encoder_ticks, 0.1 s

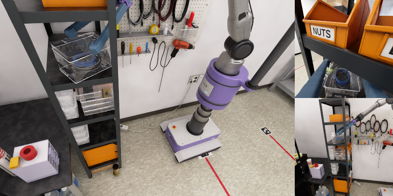R joints 17 27 96 -95 -38 72, 1008 -27 751, 78 41 -47, 47 -89 0, 160. Torso joints 238. Camera 1006 697 1119, -31 -62 -72, -93 35 10
2236,2351,3137,968,1613,2864,160,238

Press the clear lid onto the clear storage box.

2234,2356,3141,980,1617,2849,150,238
